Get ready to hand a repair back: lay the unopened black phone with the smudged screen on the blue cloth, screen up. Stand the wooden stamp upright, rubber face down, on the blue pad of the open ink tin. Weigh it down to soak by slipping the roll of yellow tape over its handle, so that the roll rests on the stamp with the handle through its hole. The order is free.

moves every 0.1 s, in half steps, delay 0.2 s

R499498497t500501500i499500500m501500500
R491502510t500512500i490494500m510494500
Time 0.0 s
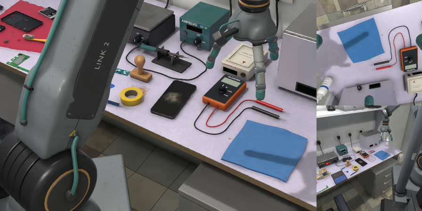C540 R538659469500600500484500599142t500418647i571541647m429541647e488559421

R476508528500498500500
R457516553500496500500t500510499i491495499m509495499
R441522577500494500500t500507499i491495499m509495499
R429526593t500506500i490495500m510495500
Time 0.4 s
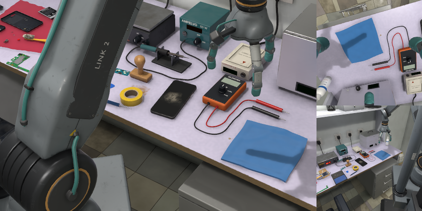C540 R535660473500600500483500599123t500430647i560535647m440535647e487559423

R423528601502494501500t500505500i490494500m510494500
R417530603502494501500t500506500i489494500m511494500
R417530605502494501500t500507500i490494500m510494500
R417530605502494501500t500508500i490494500m510494500
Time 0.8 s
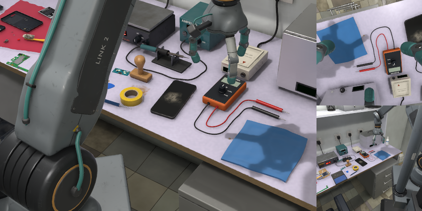C540 R523665488500600500480500598099t500438646i548528647m452528647e484563432

R419530606502494501500t500509500i490494500m510494500
R417530605502494501500t500509500i490494500m510494500
R417530605502492501500t500509500i495497500m505497500
R416532607t500511500i496497500m504497500
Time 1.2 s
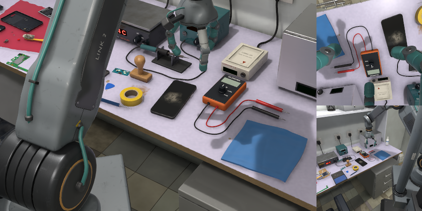C540 R511670504500600500477500597076t500448646i537522647m463522647e480568441

R419532606502494501500t500512500i496498500m504498500
R419532606502494501500t500501500i498499500m502499500
R419530606502492501500t500506499i488493497m512493497
R419532606t500504500i499499500m501499500
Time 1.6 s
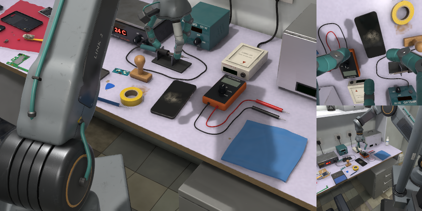C540 R496676523500600500473500596058t500461647i531518647m469518647e473579456

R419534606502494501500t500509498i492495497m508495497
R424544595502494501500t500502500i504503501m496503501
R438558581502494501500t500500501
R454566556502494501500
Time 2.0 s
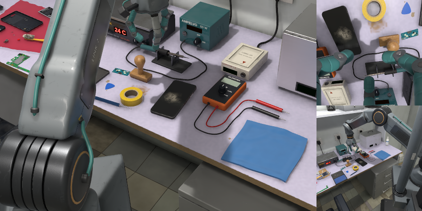C540 R484681539500600500470500596044t500467645i525514645m475514645e469590465

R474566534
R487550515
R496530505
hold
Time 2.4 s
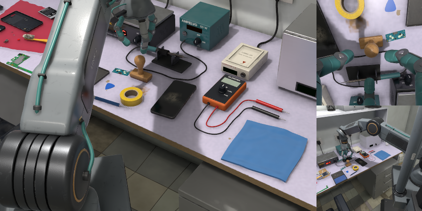C540 R477692548500600500468500595053t500465647i530518646m470518646e464606474

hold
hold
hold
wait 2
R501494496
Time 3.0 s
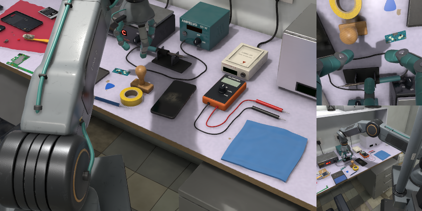C540 R477694549500600500467500595053t500465647i530518646m470518646e464607474

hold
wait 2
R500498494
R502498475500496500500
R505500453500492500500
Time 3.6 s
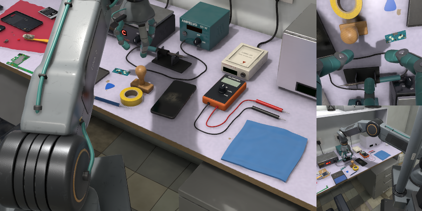C540 R477693549500600500468500595053t500465647i530518646m470518646e464607474

R506510430500486500500
R508524425500486500500
R505546441500488500500
R502562467
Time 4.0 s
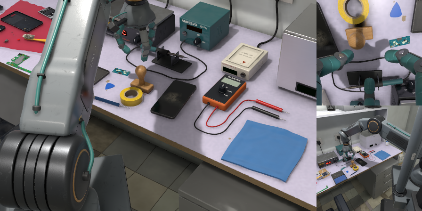C540 R477694543500600500464500593053t500465647i530518646m470518646e465600471

R500562487
R499550496
R501530496
R501514498
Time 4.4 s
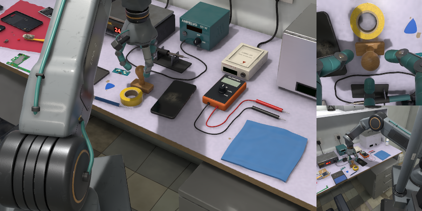C540 R478704536500600500459500591053t500465647i530518646m470518646e466599470

hold
hold
hold
Rt500507500i496497500m504497500
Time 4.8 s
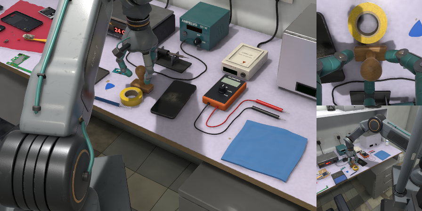C540 R478707536500600500459500591053t500465647i530518646m470518646e466600471

Rt500513500i490494500m510494500
Rt500513500i490494500m510494500
Rt500513500i490494500m510494500
Rt500506500i490494500m510494500
Rt500506500i496497500m504497500
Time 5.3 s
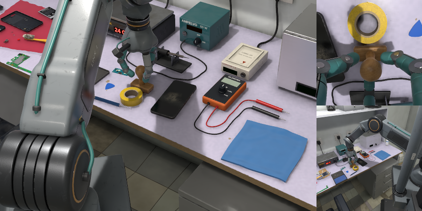C540 R478707536500600500459500591031t500478647i521512647m479512647e466600471

Rt500502499i499499499m501499499
Rt500507497i493496496m507497496
Rt500512494i486492492m513493493
Rt500514493i483490490m516490491
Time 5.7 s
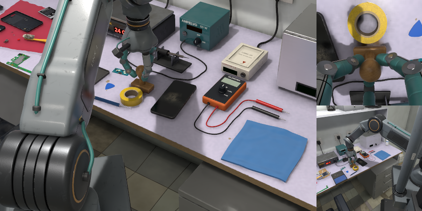C540 R478707536500600500459500591022t500483647i518510647m483510647e466600471

R501494498
R496474499m515491492
R490452499i485490492
R468430502
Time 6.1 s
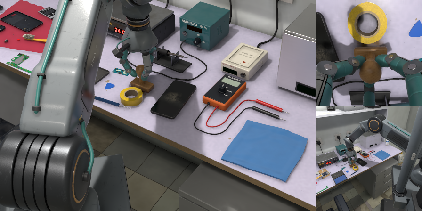C540 R478707536500600500459500591018t500485646i516510646m484509646e466600471

R444422505
R413436507
R389456510
R376478512
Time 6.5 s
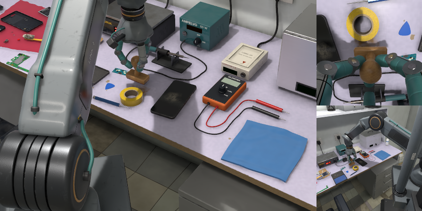C540 R474698536500600500459499591018t500485646i516510646m485509646e463595469

R369490514
R369496514
R371500514
R378502512
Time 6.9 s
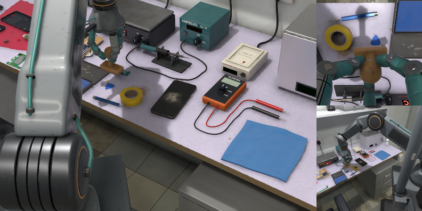C540 R455693538500600500459500591018t500485646i516510646m485509646e452592468

R391506510
R413514507500498500500
R439522505
R466518501
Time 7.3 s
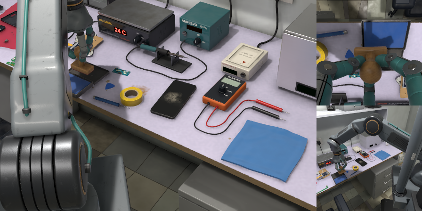C540 R433694541500600500459500591018t500485646i516510646m485509646e439596470

hold
R496502499
hold
hold
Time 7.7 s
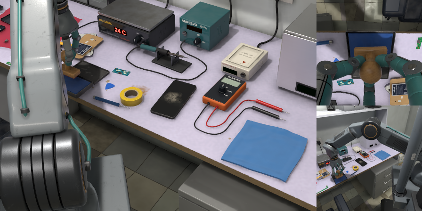C540 R427697541500600500458500591018t500485646i516510646m485509646e436599471

hold
R503516499
R504532501
R504542501
R502538501
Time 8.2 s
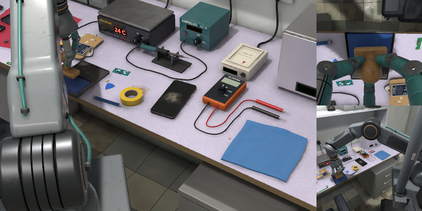C540 R427699541500600500458500591018t500485646i516510646m485509646e436600472

R501524498
hold
hold
hold
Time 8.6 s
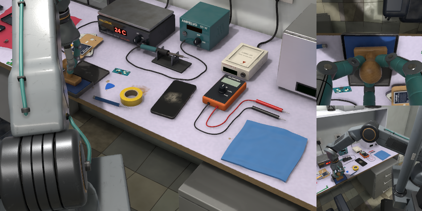C540 R427704542500600500459500591018t500485646i516510646m485509646e436603473

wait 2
Rt500506497i492495496m508496496
Rt500499500i499500500m501500500
Rt500498500i502501500m498501500
Rt500496500i503502500m497502500
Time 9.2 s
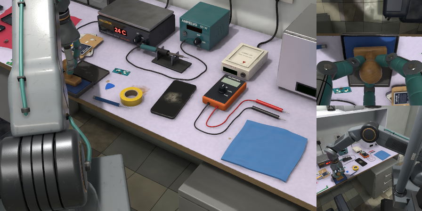C540 R427704542500600500458500591019t500484646i517510646m484509646e436603473

Rt500488500i509505500m491505500
Rt500477500i519511500m480511500
Rt500476500i520511500m479512500
Rt500483500i514508500m485508500
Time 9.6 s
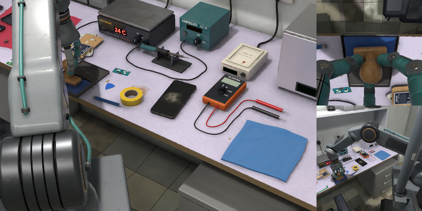C540 R427704542500600500458500591035t500475647i523513646m478513646e436603473

hold
hold
hold
hold
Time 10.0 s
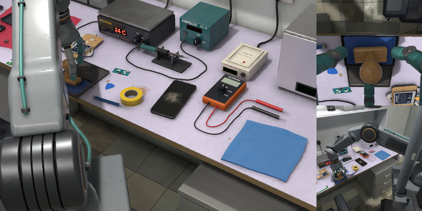C540 R427704542500600500458500591076t500454647i540523646m460523646e436603473

hold
R503496499
R503494499
R503492499
R501478498
R501456498
R511432493
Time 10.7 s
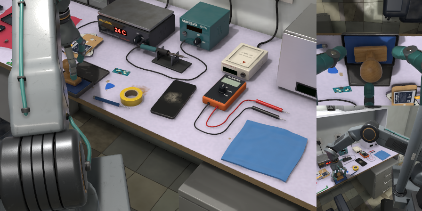C540 R427703542500600500458500591076t500454647i540523646m460523646e436603473

R530412485500498500500
R561424474
R593456461500496500500
R615492452500494500500
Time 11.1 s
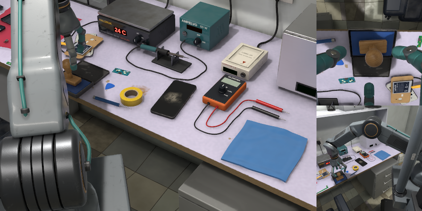C540 R431691540500600500458500591076t500454647i540523646m460523646e439594469

R627514447
R629522446500494500500
R629526446500494500500
R620536449500494500500
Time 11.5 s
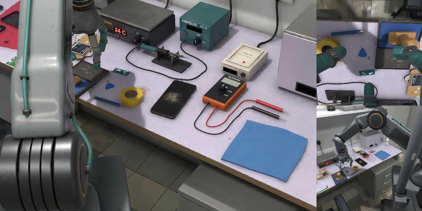C540 R450692533500600501455499589076t500454647i540523646m460523646e450587465

R605550455498494499500
R578562467
R549566478
R525554487500498500500
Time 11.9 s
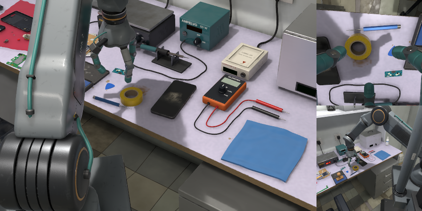C540 R466698526500600500452500588076t500454647i540523646m460523646e458586464

R511532493
hold
R501502498
hold
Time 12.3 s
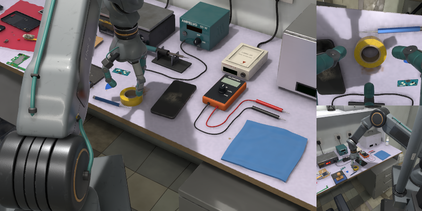C540 R471706524500600500452500587076t500454647i540523646m460523646e462590466

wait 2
R498522499
R498544499
R498558499
R501554498
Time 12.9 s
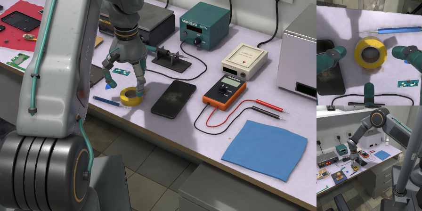C540 R471707524500600500452500587076t500454647i540523646m460523646e462591467

R501534498
hold
hold
hold
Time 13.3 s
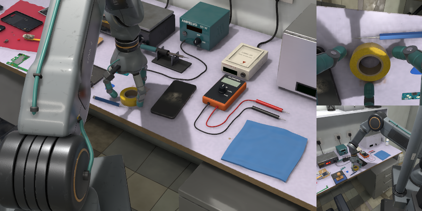C540 R471716524500600500451500587076t500454647i540523646m460523646e463597470

Rt500506500i495497500m505497500
Rt500512500i490494500m510494500
Rt500512500i490494500m510494500
Rt500503499i496498499m504498499
